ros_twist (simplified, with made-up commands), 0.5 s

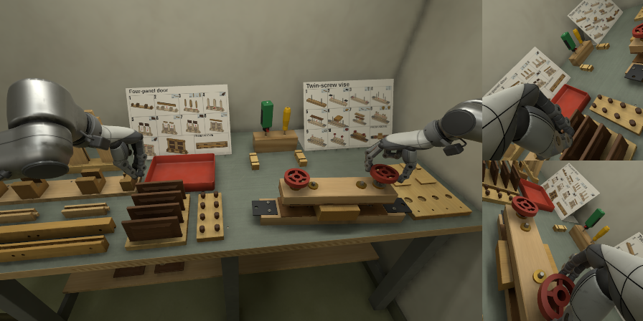R 641 -425 981, -1 -2 -100, 74 68 -2, 64, tips 12 12 134, 26 92 135, 7 92 135, -11 44 62. L 573 239 1053, 0 0 -100, -94 34 0, 0, tips 18 -45 134, 26 -55 135, 6 -53 135, -11 -45 65. Base. Head -1 37. Camera 141 -3 1414, 79 -2 -61, -2 -100 0

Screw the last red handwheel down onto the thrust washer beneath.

right_twist: {linear: {x: 0.001, y: 0.003, z: -0.001}, angular: {x: 0.00, y: -0.01, z: -1.85}}
right_gripper: {position: 0.050}
right_thumb: {thumb_x: 0.000, thumb_y: -0.002, thumb_z: 0.001}
right_index: {index_x: 0.000, index_y: 0.000, index_z: 0.000}
right_middle: {middle_x: 0.000, middle_y: 0.000, middle_z: -0.001}
right_ring: {ring_x: 0.000, ring_y: 0.003, ring_z: -0.002}
left_twist: {linear: {x: 0.000, y: 0.000, z: 0.000}, angular: {x: 0.00, y: 0.00, z: 0.00}}
left_gripper: {position: 0.000}
left_thumb: {thumb_x: 0.000, thumb_y: 0.000, thumb_z: 0.000}
left_index: {index_x: 0.000, index_y: 0.000, index_z: 0.000}
left_middle: {middle_x: 0.000, middle_y: 0.000, middle_z: 0.000}
left_ring: {ring_x: 0.000, ring_y: 0.000, ring_z: 0.000}
cmd_vel: {linear: {x: 0.000, y: 0.000}, angular: {z: 0.000}}
head: {pan: 0.00, tilt: 0.00}
